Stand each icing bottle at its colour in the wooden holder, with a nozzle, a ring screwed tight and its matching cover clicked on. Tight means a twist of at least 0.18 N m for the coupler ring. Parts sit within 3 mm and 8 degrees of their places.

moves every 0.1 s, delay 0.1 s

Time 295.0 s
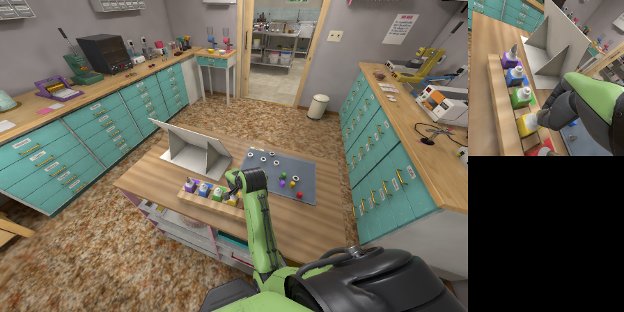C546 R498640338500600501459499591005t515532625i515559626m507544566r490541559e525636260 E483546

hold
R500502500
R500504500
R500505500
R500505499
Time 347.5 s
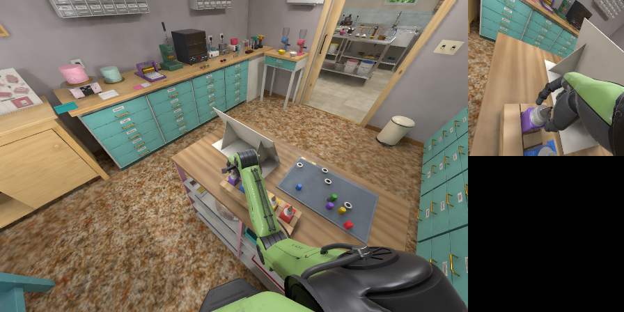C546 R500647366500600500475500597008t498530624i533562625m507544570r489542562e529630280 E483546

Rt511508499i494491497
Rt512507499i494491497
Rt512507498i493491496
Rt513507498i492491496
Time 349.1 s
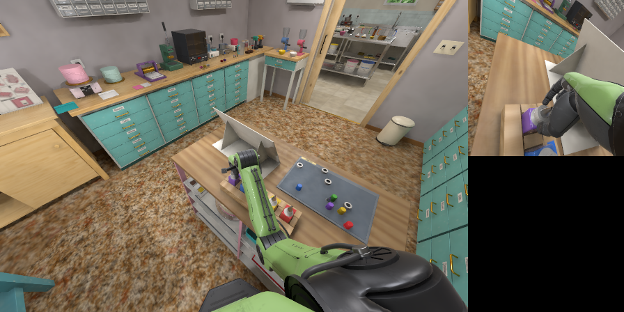C546 R500647366500600500475500597021t510521624i523571626m507544570r489542562e528630280 E483546

Rt497510500i503490499
Rt506512500i495488498
Rt510513499i492487497
Rt510508499i493491497
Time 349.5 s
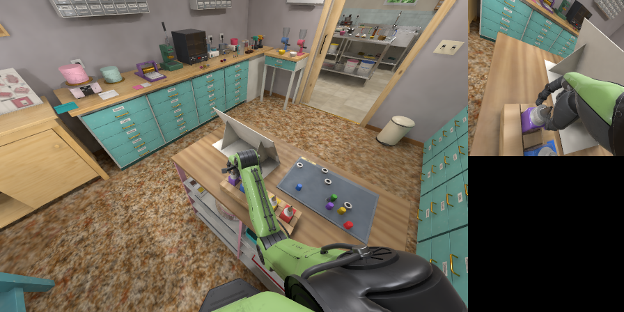C546 R500647366500600500475500597006t500532624i532561625m507544570r489542562e529630280 E483546

Rt510507499
Rt511507498i493491496
Rt512507498i492492496
Rt514508498i492492496
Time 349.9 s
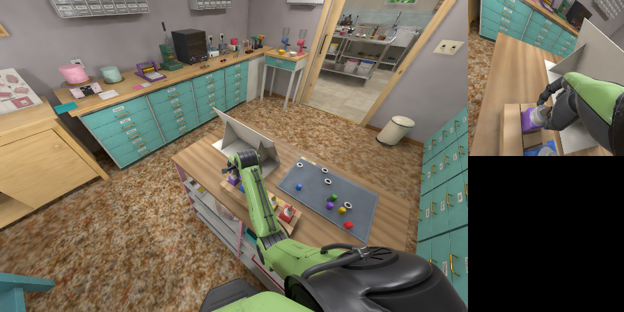C546 R500647365500600500475500597007t501531624i530562625m507544570r489542562e529630280 E483546

Rt516508498i492492497
Rt517509498i493491497
Rt517510498i493490497
Rt514511497i495490497
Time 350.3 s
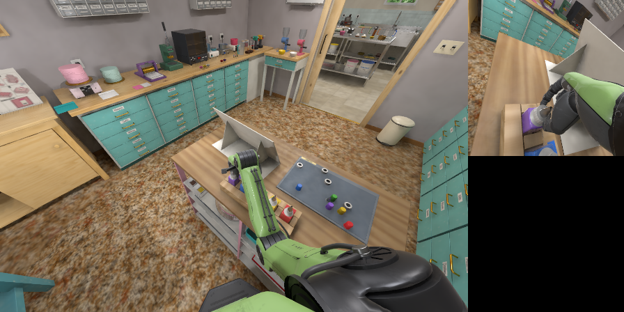C546 R500647365500600500474500597011t506528624i522565625m507544570r489542562e528630280 E483546

Rt509508498i498492498
R498500500t507500500i499500500
Rt506493501i499507501
Rt507492501i499508501
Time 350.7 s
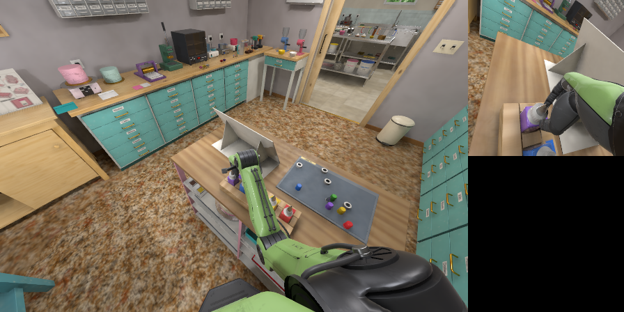C546 R500647366500600500474500597011t510528623i516564625m507544570r489542562e528630280 E483546

hold
hold
hold
hold
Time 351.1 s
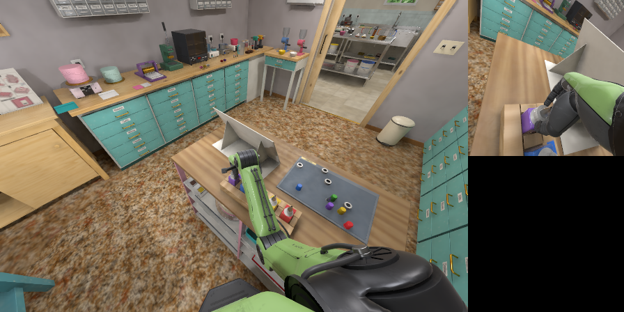C546 R500647366500600500475500597022t517521624i515572626m507544570r489542562e529630280 E483546

Rt499500500m500500501r500499501
Rt498500500m499499504r501498504
Rm499499505
Rt499505500i500494500
Rt499505500
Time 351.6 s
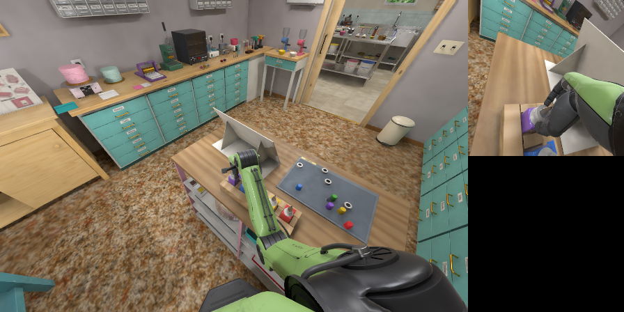C546 R500647366500600500475500597022t516520624i515572626m506543573r490541565e529630280 E483546

Ri500493499
Rt499500500i500497499
R500500500t500505499i500494498m500500499
Rt501509498i501490498m500500497r500500497
Rt501512498i501489498
Rm500500497
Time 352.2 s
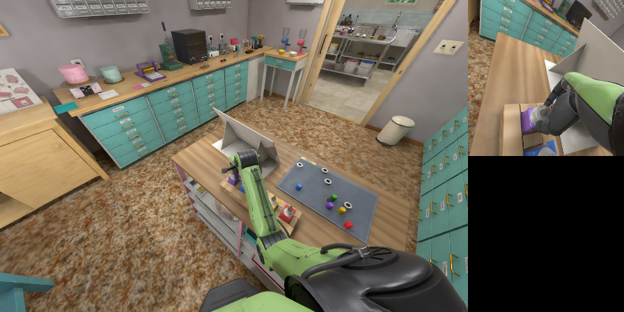C546 R500648366500600500475500597017t515524624i515567625m506543573r490540565e529630280 E483546

Ri502489497m500500497r500500497
Rt501511497i502488497m500500497
Rm500500497r500500497
Rt501512497m500500497r500500497
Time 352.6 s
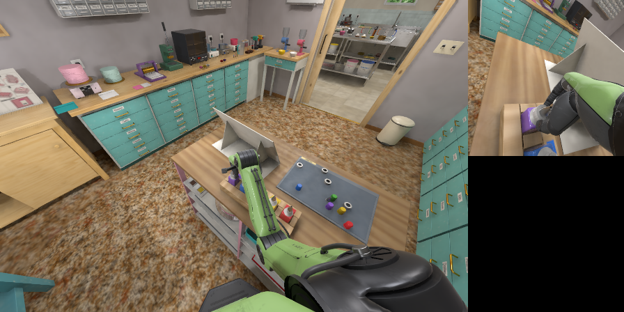C546 R500648366500600500475500597016t515524624i515566626m506543569r490541561e529630280 E483546

Rm500500497
Rm500500497r500501497
hold
Rm500501498
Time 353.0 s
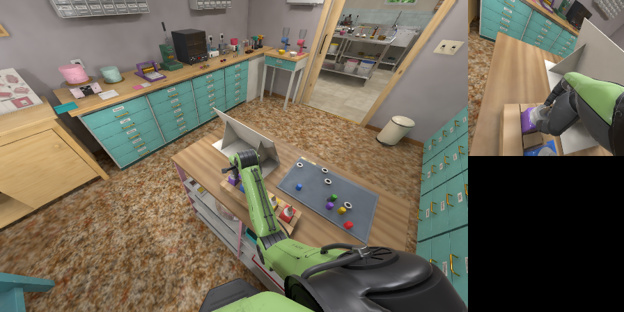C546 R500648366500600500475500597016t515524624i515566626m506543565r490541557e529630280 E483546

Rm500501498r499501499
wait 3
Rt501510498i502490498m500500501r500500501
Rt500499500i500501500m500500502r500499502
Rt499495500i500505500m500500503
Rt495496500i505504500m500500503r500499502
Rt488500500i512500500r500500502
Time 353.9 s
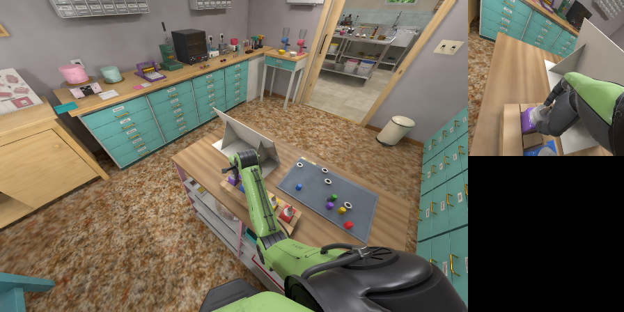C546 R500647366500600500475500597020t515521624i516569626m506544565r489541558e529630280 E483546

Rt483506500i516494500m500500502r500500502
Rt485509500i513492500r500500502
Rt494510500i506491499m500500502
Rt504511500i498489498r500500501
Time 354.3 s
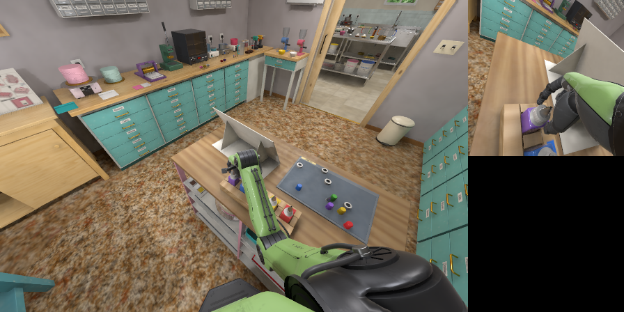C546 R500647366500600500475500597013t497526624i533564626m506544568r489541560e529630280 E483546

Rt510513499i493487497r500500501
Rt511508500
Ri493491497m500500501
Rt511506499i493491496
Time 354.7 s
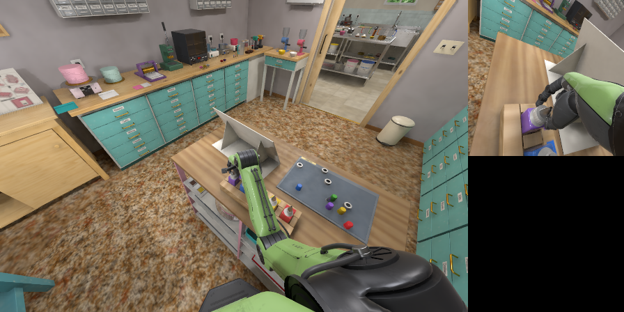C546 R500647366500600500475500597006t500531625i532559626m506544569r489541561e529630280 E483546

Rt512507498i492491496r500500501
Rt513507498i491491496
Rt515508497i491491496
Rt516508498i491491497
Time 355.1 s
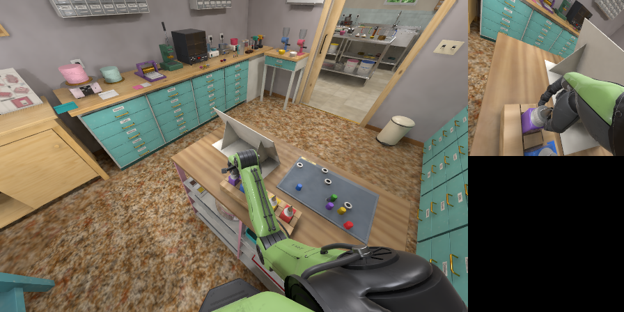C546 R500648366500600500474500597009t501529623i526562626m506544570r489541562e528630280 E483546

Rt517510498i492490497
Rt514511498
Rt510497501i497502500
R498500499t508494500i499506500
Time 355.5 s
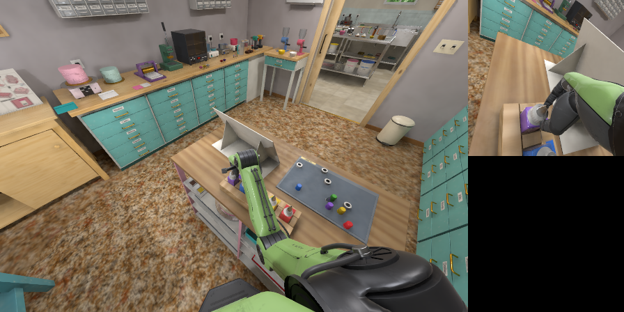C546 R500647366500600500474500597011t510528624i515563625m506544570r489541562e528630280 E483546

Rt508492500i499508500
Rt501495500i501506500
Rt491499500i508501500
Rt483504500i515496500
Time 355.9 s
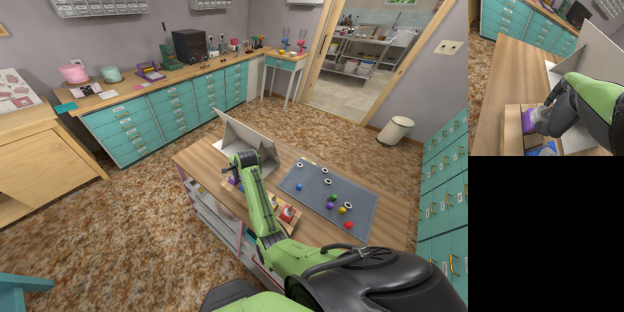C546 R500647366500600500475500597023t515520624i516571626m506544570r489541562e529630280 E483546

R501500500t482508500i517492500
Rt489509500i510491500
Rt499511500i501490499
Rt508513500i494488498
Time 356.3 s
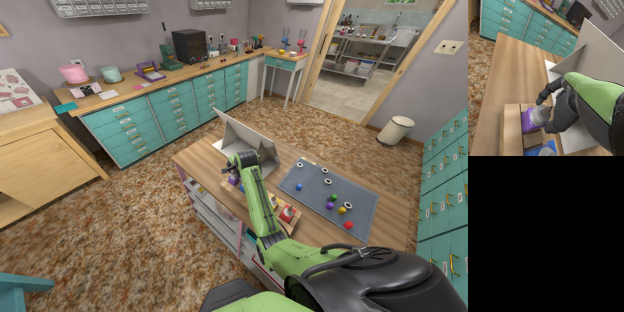C546 R500648366500600500475500597011t497528624i533562626m506544570r489541562e529630280 E483546

Rt510513499i492487496
Rt511507500i494490497
Ri494491496
Rt512506499i493491496
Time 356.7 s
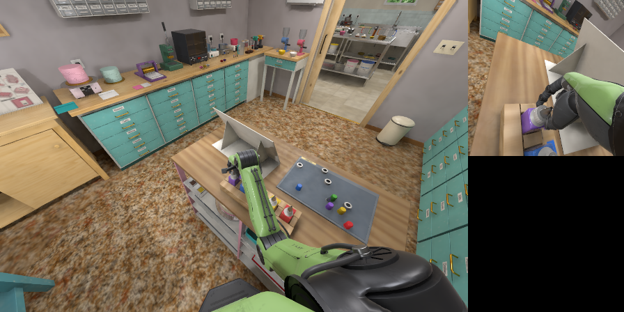C546 R500648366500600500475500597006t500531625i531560626m506544570r489541562e529630280 E483546

Rt513507498i492491496
Rt514507497i491491496
Rt515508497i491491496
Rt516509498i491490496
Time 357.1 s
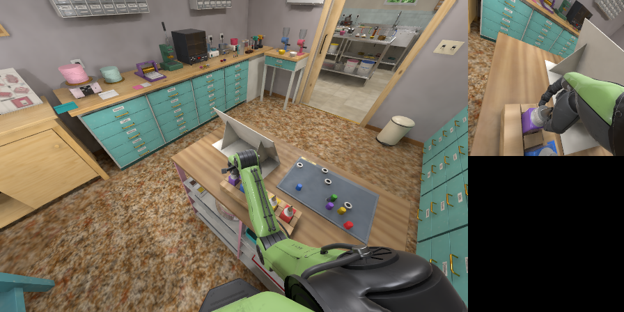C546 R500648365500600500474500597010t502529623i525563626m506544570r489541562e528630280 E483546

Rt517510498
Ri497489497
Rt508507498i500493498
Rt507498500i499501500
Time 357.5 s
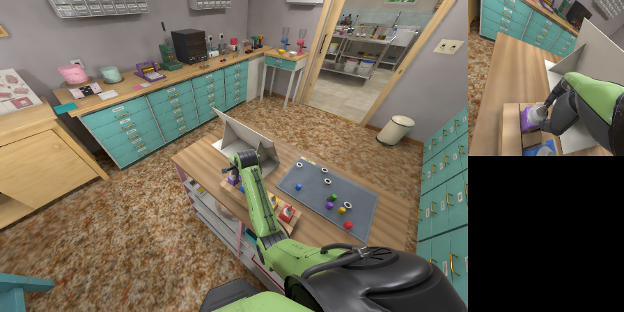C546 R500648366500600500474500597011t510528623i516563625m506544570r489541562e528630280 E483546

Rt507492501i498507501
R498500499i498507501
Ri499506500
Rt500498500i500502500
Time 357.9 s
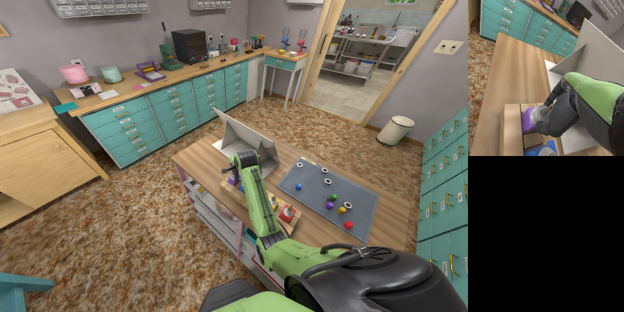C546 R500648365500600500474500597021t516521624i514570626m506544570r489541562e528630280 E483546

R502500501i501501500
Rt500501500i500499500
R500500500t500501500i500501500m500500502r500500501
Rt499501500m500499504r501499504
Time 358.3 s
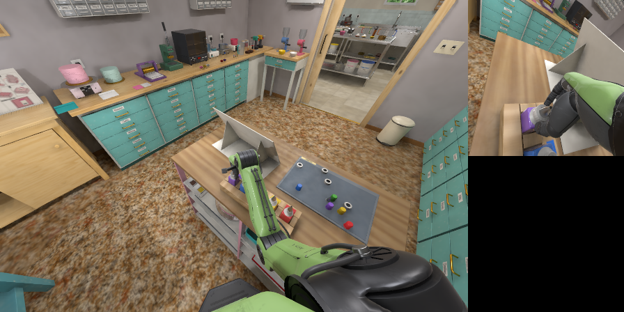C546 R500648366500600500475500597022t516520624i515571626m506544570r489541562e529630280 E483546

hold
R500494500t499495500i500506499m500500502
R500480500m500500501
R504468497501501500500i500505500
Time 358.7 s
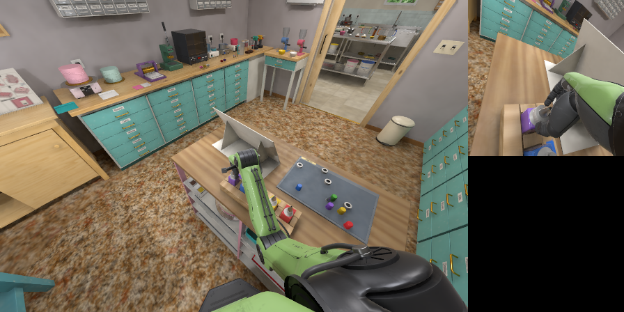C546 R500646365500600500475500597025t515519624i515575625m506543574r490540566e528630280 E483546

R513466489500504500500
R524473480500508500500
R535486473500512500500
R542496469499516500500
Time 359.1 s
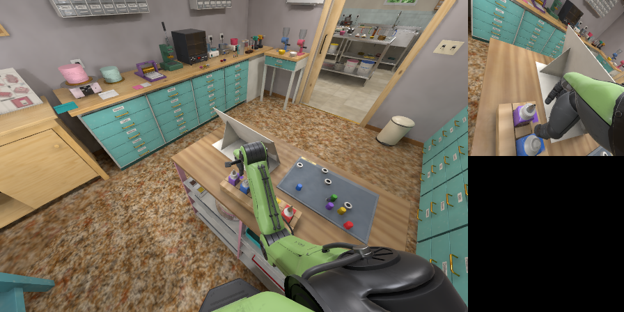C546 R507633360500600501483499598030t515516624i515578626m506543574r490540566e531629282 E483546

R545500469499518500500
R546501472499520500500
R548501475499523500500
R549500477499525500500
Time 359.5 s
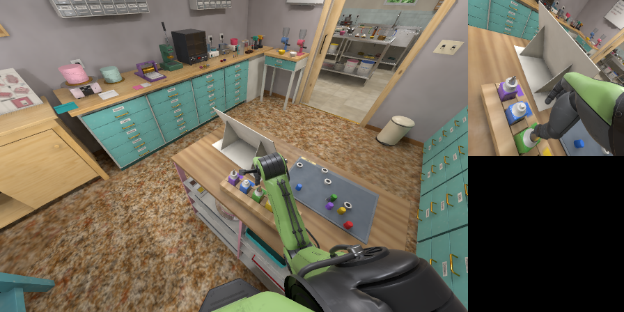C546 R526633347500600500510500599030t515516624i515578626m506543574r490540566e548632274 E483546

R548500480500526500500
R547502483500527499500
R547504485500527499500
R546509487501527498500
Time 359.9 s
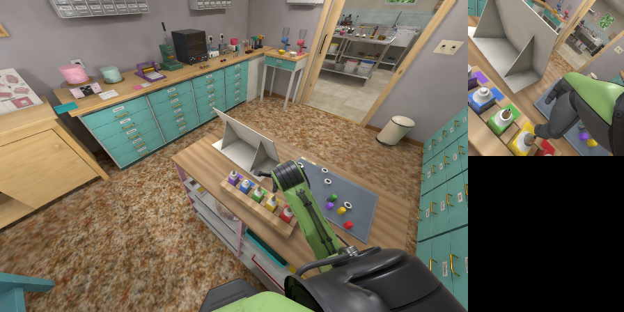C546 R545634339500600501547499588030t515516624i515578626m506543574r490540566e569628268 E483546

R543517490501527499500
R541524493500528500500
R540527495500528500500
R539527496500528499500
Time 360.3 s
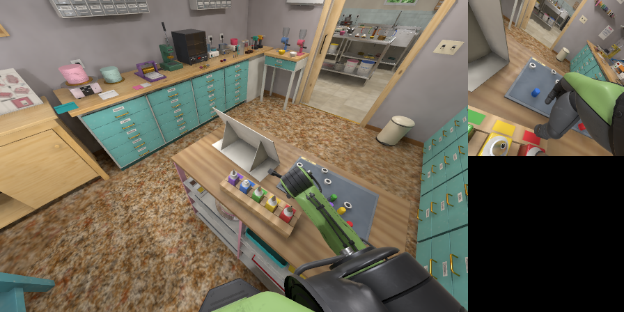C546 R563642334501600501578498563030t515516624i515578626m506543574r490540566e583622263 E483546

R539527497500527498500
R538526497501526498500
R535523499501525497500
R531520500500522497500
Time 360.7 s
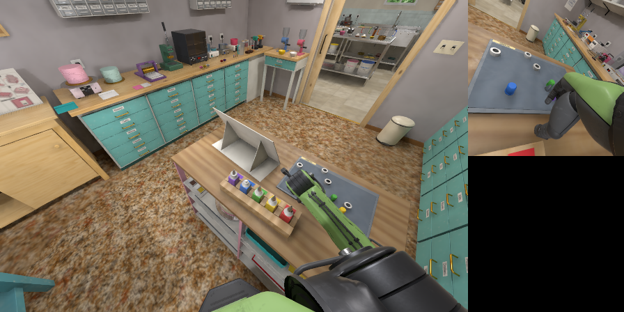C546 R579653333504600501596496528030t515516624i515578626m506543574r490540566e589619261 E483546

R526516500500518497500
R519512500501513498500
R510505500501507499500
hold
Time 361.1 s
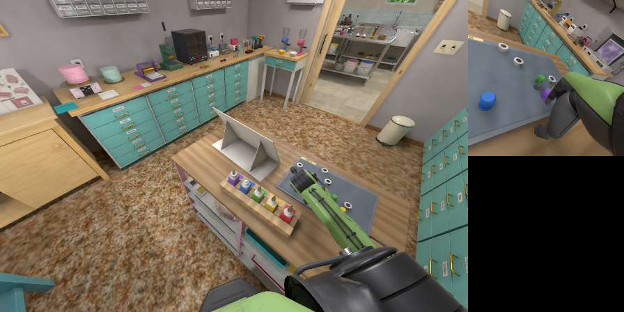C546 R589660333507600500600493504030t515516624i515578626m506543574r490540566e589618263 E483546

hold
hold
B500500504
B500500516
B500500534
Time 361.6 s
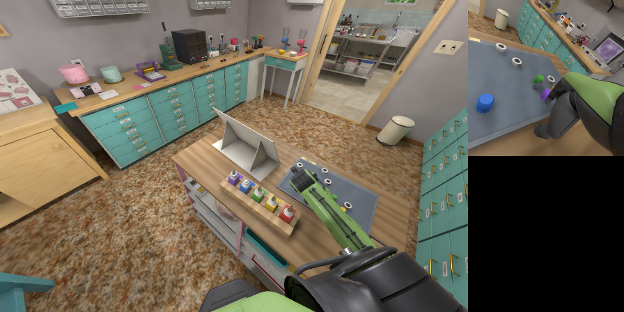C546 R589660333507600501600493503030t515516624i515578626m506543574r490540566e589618263 E483546

R498500501 B500500548
R498500501 B500500551
B500500541
B500500523
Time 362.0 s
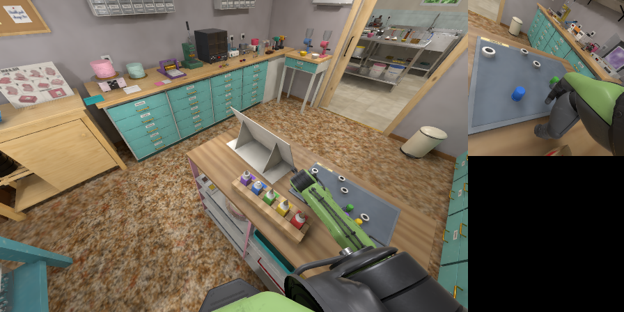C546 R589660333507600501600493503030t515516624i515578626m506543574r490540566e589618263 E483546

hold
R501500499
hold
R500500500
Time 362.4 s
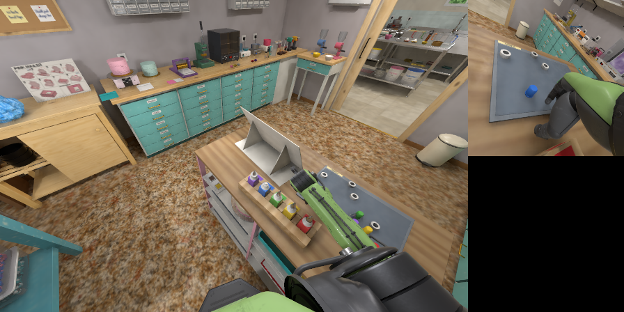C546 R589660333507600501600493503030t515516624i515578626m506543574r490540566e588618263 E483546

hold
hold
R514497500500502497500
R529494502500506493500
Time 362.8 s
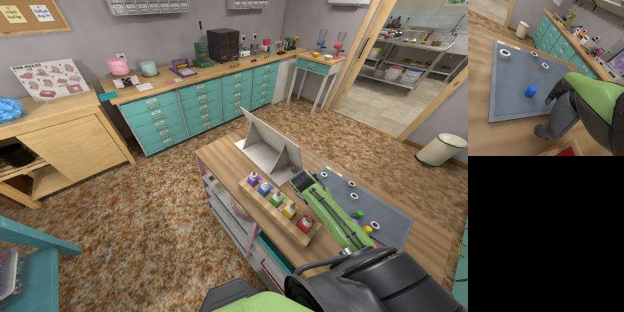C546 R589660333507600501600493503030t515516624i515578626m506543574r490540566e589618263 E483546

R541495505499511492500
R547497509499516492500
R548497515498521494500
R545497519499525497500
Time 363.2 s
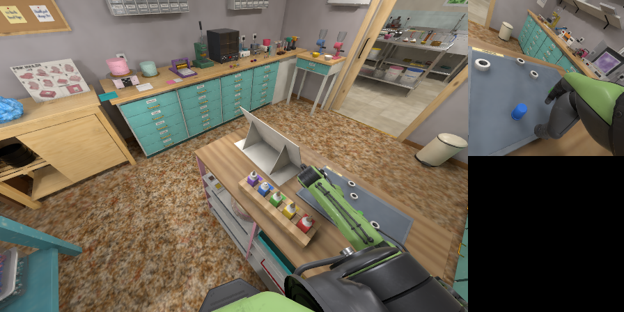C546 R605658335517598497598482489030t515516624i515578626m506543574r490540566e592614268 E483546

R535498520500526501500
R526498518501527503500
R519498515503527504500
R516498512505527503500
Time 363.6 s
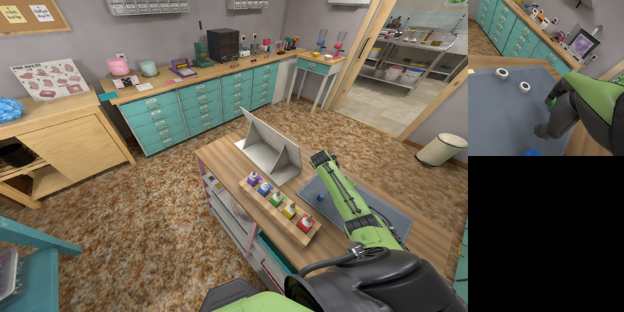C546 R621657342514598490587483453030t515516624i515578626m506543574r490540566e587609285 E483546

R513499509506528502500
R510499506507528501500
R504500503506527501500
R499500500504525502500
